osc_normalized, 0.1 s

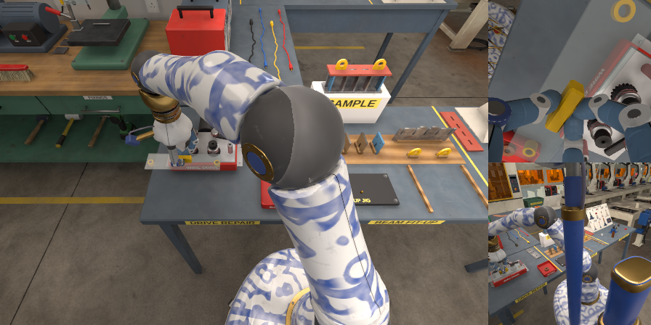R 371 391 1017, 0 0 -100, 99 17 0, 8, tips 0 -17 145, 6 8 143, -6 8 142. Base. Camera 12 163 1522, 59 10 -80, 17 -99 0

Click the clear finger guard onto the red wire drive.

[0.133, -0.010, 0.012, 0.000, 0.000, 0.000, 0.85, 0.000, 0.000, 0.000, 0.000, 0.000, 0.000, 0.000, 0.000, 0.000, 0.000, 0.000, 0.000]
